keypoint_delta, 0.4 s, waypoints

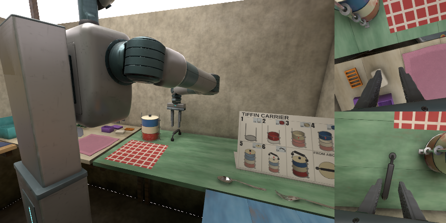R 69 341 1074, 0 100 -1, -91 0 41, 40. L -337 310 1075, 0 100 0, -41 0 -91, 42. Base. Camera 437, 0 22 98, 100 -2 0

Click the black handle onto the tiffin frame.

R505552499499499500501499505 L500500500 B500500500
